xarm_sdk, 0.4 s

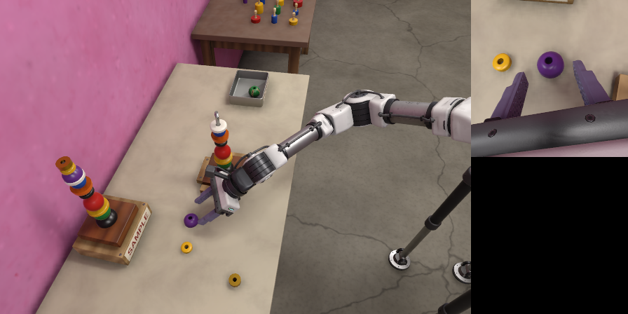R 911 133 786, 70 31 -65, 40 -92 0, 59. Base. Camera 665 562 1612, 18 -60 -78, -98 -20 -7
arm.set_servo_cartesian([911.4, 132.7, 785.9, -179.7, -49.8, 23.3])
arm.set_gripper_position(459)
base.move(0.0, 0.0, 0.0)

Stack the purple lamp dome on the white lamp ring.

arm.set_servo_cartesian([916.9, 134.7, 781.7, -179.8, -49.8, 23.5])
base.move(-0.2, -0.3, 0.0)
